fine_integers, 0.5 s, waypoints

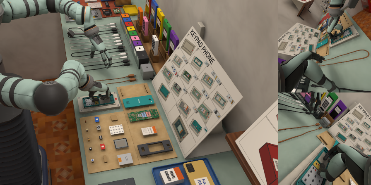R 516 -152 16, 1 0 -100, 100 7 1, 5, tips 15 26 92, 15 50 92, 5 36 62. L 545 36 72, 0 0 -100, -57 82 0, 81, tips 13 10 103, 18 -89 104, 3 -90 105. Base. Camera 396 -1106 922, 21 71 -67, 97 -25 4
51614,-15167,1556,21351,22938,208,475,1465,2575,9156,1510,4989,9158,542,3630,6189,54506,3579,7239,-9351,29972,-1,8060,1268,1031,10332,1783,-8903,10426,347,-8952,10525,0,0,0

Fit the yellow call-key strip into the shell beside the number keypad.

51759,-15982,3135,21368,22926,203,0,1460,3260,8939,1492,4963,9129,539,3630,6199,54565,3557,7198,-9354,29982,-7,8060,1268,1031,10332,1784,-8903,10426,347,-8952,10525,1,-9,1
